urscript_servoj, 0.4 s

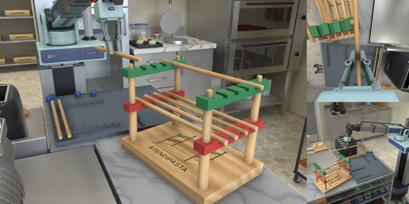R joints -4 104 168 168 0 -89 -1, 881 62 286, 27 2 -96, 9 -100 0, 11. Torso joints 701. Base. Camera 1680 -160 437, -86 37 -36, 40 92 0
servoj([-0.0741, 1.8165, 0.168, 0.168, 0.0022, -1.5452, -0.0167])
rq_move(227)
set_torso([0.701])
set_base([0.000, 0.000, 0.0000])

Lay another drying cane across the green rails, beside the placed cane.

servoj([-0.1366, 1.8082, 0.215, 0.215, 0.0034, -1.5591, -0.0213])
rq_move(255)
set_base([0.000, 0.000, -0.0002])
